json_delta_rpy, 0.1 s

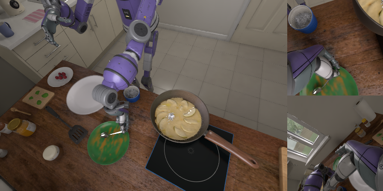R 461 -68 1195, 16 98 -11, 95 -18 -26, 96, tips 15 -12 123, 21 106 124, 4 106 125, -13 107 122. L 670 314 899, 63 31 -71, 70 16 70, 0, tips 15 -40 124, 24 -53 124, 5 -51 125, -10 -43 56. Camera 777 532 1508, -44 -31 -85, -45 89 -9

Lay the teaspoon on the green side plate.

{}
